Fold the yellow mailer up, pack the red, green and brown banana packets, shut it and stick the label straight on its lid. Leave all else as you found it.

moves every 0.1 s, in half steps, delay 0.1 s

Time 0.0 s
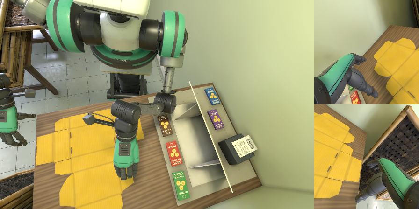C565 R385663285500600499500499400096t515488623i521606624m504606625r487607622l472604602e371558371 L487641258500600500501500600096t515512623i521394624m504394625r487393622l472396602e530655321

hold
B497499499
B489495496
B477489493
B467484490
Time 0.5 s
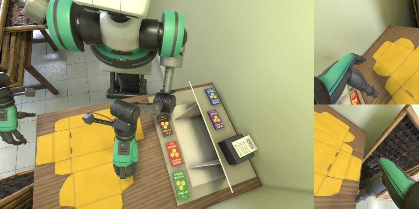C565 R383663288499600500499500400096t515488623i521606624m504606625r487607622l472604602e370558373 L486642259500600500502500600096t515512623i521394624m504394625r487393622l472396602e529655322

B459481487
B454479485
B451478485
B453479485
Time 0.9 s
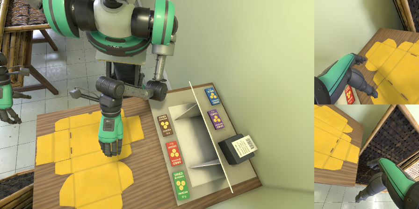C565 R370663311500600499496499400096t515488623i521606624m504606625r487607622l472604602e362558393 L471641279500600500506500600096t515512623i521394624m504394625r487393622l472396602e519655337

B457481486
B464484488
B472487492
B483492495
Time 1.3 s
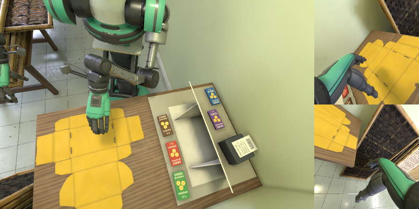C565 R360662333500600499492499400096t515488623i521606624m504606625r487607622l472604602e354558417 L459641297500600499509501600096t515512623i521394624m504394625r487393622l472396602e508655354

hold
hold
hold
hold
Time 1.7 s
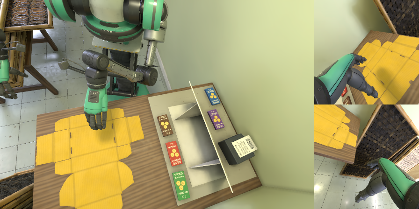C565 R358663336500600499491499400096t515488623i521606624m504606625r487607622l472604602e352558422 L458641299500600500510500600096t515512623i521394624m504394625r487393622l472396602e506655358

hold
L498496506
hold
hold
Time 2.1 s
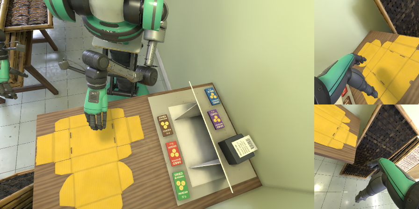C565 R358663336500600499491499400096t515488623i521606624m504606625r487607622l472604602e352558422 L458641299500600500510500599096t515512623i521394624m504394625r487393622l472396602e506655358

hold
R500492500e490502509 L500492500e497494503
R499476502e478504522 L499474502e491480508
R499458502498500499500e467502533 L499456504498500499500e490462511
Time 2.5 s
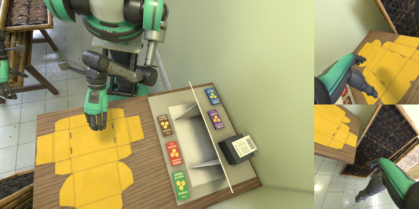C565 R358662336500600500491500400096t515488623i521606624m504606625r487607622l472604602e352558423 L458640299500600500510500600096t515512623i521394624m504394625r487393622l472396602e506655358

R501446503e464500538 L501446504e490452511
R501444503e462504536 L501446503e490450511
R502454501e465506528 L500454500e492454512
R501460498e468508521 L501460498e494456513
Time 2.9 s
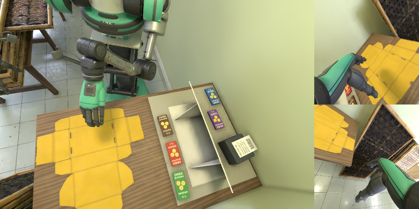C565 R358650336500600499491499400096t515488623i521606624m504606625r487607622l472604602e345558430 L458629300500600499510501599096t515512623i521394624m504394625r487393622l472396602e503645360

R501462498e468512519 L501464498e493458514
R501468498e469518517 L501470498e494462517
R500484500502500501500e473526510 L500484500502500501500e494476517
Re485520506 L500498500
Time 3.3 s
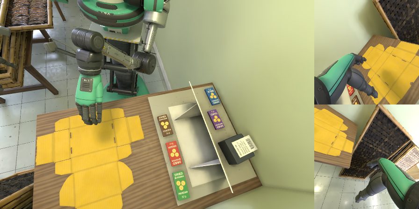C565 R358643336500600499491499400096t515488623i521606624m504606625r487607622l472604602e338560435 L458622299500600499510501600096t515512623i521394624m504394625r487393622l472396602e502636363

hold
hold
hold
hold
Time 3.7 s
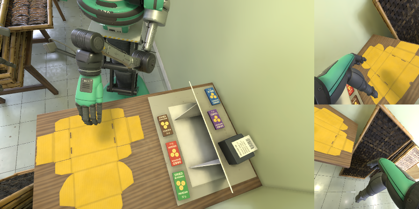C565 R358643336500600500491500400096t515488623i521606624m504606625r487607622l472604602e336563435 L458622299500600500510500600096t515512623i521394624m504394625r487393622l472396602e501635364

hold
R496502499499502497500e495512502
R490508492498506495500e490526505
R486516487494510492500e488540504
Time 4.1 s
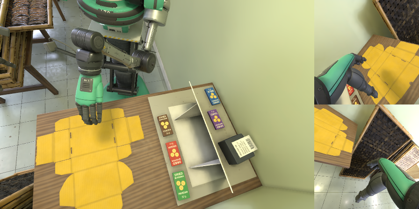C565 R358643336500600499490499400096t515488623i521606624m504606625r487607622l472604602e336564435 L458622299500600500510500600096t515512623i521394624m504394625r487393622l472396602e501635364

R487526483494512487500e485554506
R491534476494514485500e484568499
R501542466494514485500e485580482
R514552458494510485500e486588472
